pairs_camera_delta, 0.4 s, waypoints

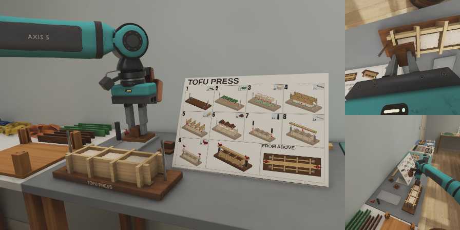R -92 38 679, 7 97 21, -92 -2 40, 25. Base. Camera 1185, -7 -97 -22

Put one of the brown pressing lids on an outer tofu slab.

position x=-11 y=+40 z=+15 rotation rx=+0.2 ry=+3.4 rz=+0.8 grip=-8 | base forward=+0 left=+0 turn_left=+0.0
